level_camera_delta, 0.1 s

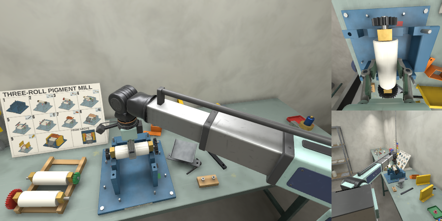R -122 510 454, 1 100 0, -22 0 97, 49. Base. Camera 648, 1 58 81, 100 -1 0

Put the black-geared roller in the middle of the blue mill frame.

R501505500500500500490 B500500500
